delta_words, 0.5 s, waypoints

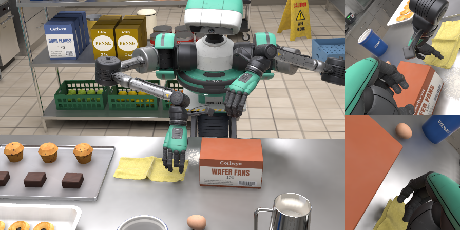R -4 830 1152, -5 100 2, -12 2 -99, 45, tips 11 -5 124, 21 71 125, 5 40 110, -13 71 122, -27 73 109. L 185 675 1242, -11 99 -9, 73 14 67, 26, tips 15 -26 124, 21 -67 125, 4 -68 125, -13 -68 122, -27 -70 109. Camera 872, -2 48 88, 100 4 0

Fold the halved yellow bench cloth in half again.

R left 10 up 5 away 4 ccw 6 tipright 1 open 5t504509500i500497500m499527515r500498499l500497500 L right 0 close 1t500500500i500500500m500500500r500501500l500500500
